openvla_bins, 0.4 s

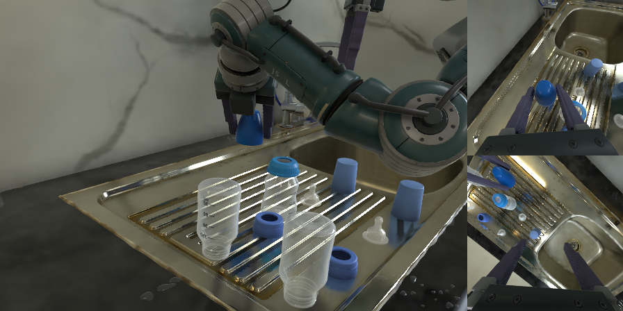R 206 -170 740, -16 95 25, 9 -24 97, 80. L 27 -44 651, 8 47 88, 98 13 -16, 45. Camera 297, 6 -94 -33

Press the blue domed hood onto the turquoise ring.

128 128 128 128 128 128 255 134 131 121 131 75 110 135
